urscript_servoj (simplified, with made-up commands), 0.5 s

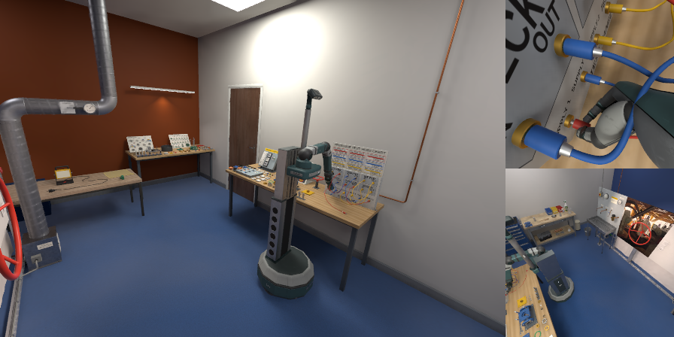R joints -88 77 80 -5 115, 58 645 870, -52 61 -59, 72 -5 -69, 2, tips 15 35 124, 16 59 126, 6 44 66. Torso joints 855. Base. Camera 903 -1590 1711, -64 71 -28, 73 68 5
servoj([-1.5360, 1.3440, 1.3979, -0.0810, 2.0092])
rq_move(250)
set_thumb([0.015, 0.035, 0.124])
set_index([0.016, 0.059, 0.126])
set_middle([0.006, 0.044, 0.066])
set_torso([0.855])
set_base([0.000, 0.000, 0.0000])

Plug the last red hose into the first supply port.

servoj([-1.5404, 1.3280, 1.4674, -0.1322, 2.0132])
rq_move(230)
set_thumb([0.015, 0.030, 0.125])
set_index([0.016, 0.064, 0.126])
set_middle([0.006, 0.044, 0.074])
set_base([0.000, 0.000, -0.0003])
